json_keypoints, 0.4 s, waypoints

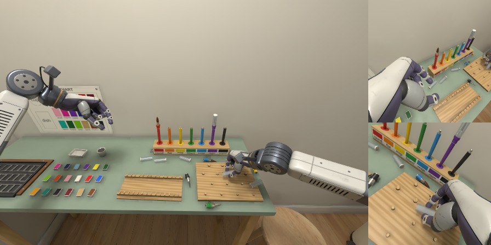R 556 -176 50, -1 25 -97, 98 19 4, 5, tips 15 32 124, 16 60 125, 7 43 72, -10 40 63, -21 39 57. L 585 279 262, -26 -56 -78, -95 31 9, 13, tips 15 -27 124, 15 -66 126, 6 -43 74, -10 -40 66, -21 -39 60. Base. Camera 139 1 558, 84 1 -55, 1 -100 0
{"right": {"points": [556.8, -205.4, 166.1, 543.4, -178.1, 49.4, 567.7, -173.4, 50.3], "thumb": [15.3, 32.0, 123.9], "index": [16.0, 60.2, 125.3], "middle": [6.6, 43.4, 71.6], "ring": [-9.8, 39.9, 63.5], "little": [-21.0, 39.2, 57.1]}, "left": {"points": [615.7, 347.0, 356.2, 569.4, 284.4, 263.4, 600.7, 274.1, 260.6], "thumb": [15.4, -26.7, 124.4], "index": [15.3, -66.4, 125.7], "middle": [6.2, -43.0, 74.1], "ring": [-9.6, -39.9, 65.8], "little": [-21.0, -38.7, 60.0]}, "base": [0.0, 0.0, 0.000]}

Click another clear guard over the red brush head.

{"right": {"points": [555.4, -145.0, 222.1, 562.8, -139.8, 102.1, 581.3, -132.9, 105.2], "thumb": [15.3, 35.0, 123.1], "index": [15.9, 56.5, 124.4], "middle": [6.6, 43.5, 67.1], "ring": [-9.8, 41.0, 59.8], "little": [-20.4, 40.1, 55.3]}, "left": {"points": [615.8, 347.5, 355.9, 569.5, 284.8, 263.1, 600.8, 274.6, 260.3], "thumb": [15.4, -26.1, 124.4], "index": [15.2, -66.1, 125.7], "middle": [6.1, -43.2, 74.3], "ring": [-9.7, -39.9, 65.7], "little": [-20.8, -38.6, 60.0]}, "base": [0.1, 0.0, 0.000]}
